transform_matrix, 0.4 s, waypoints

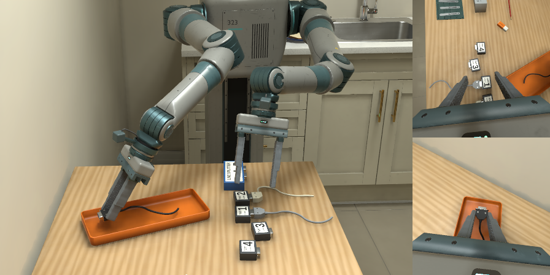R 781 -498 850, 16 -52 -84, -96 -28 -1, 34. L 807 -124 920, 38 -19 -90, -13 -98 15, 80. Camera 2037 -419 1613, -90 12 -41, 14 99 -1
right matrix: 0.225 -0.960 0.165 0.781 -0.805 -0.279 -0.524 -0.498 0.550 -0.014 -0.835 0.850; gripper: 0.034
left matrix: 0.915 -0.127 0.384 0.807 -0.057 -0.981 -0.187 -0.124 0.400 0.149 -0.904 0.920; gripper: 0.080

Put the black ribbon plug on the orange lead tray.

right matrix: 0.223 -0.961 0.166 0.779 -0.810 -0.277 -0.517 -0.498 0.542 -0.019 -0.840 0.824; gripper: 0.024
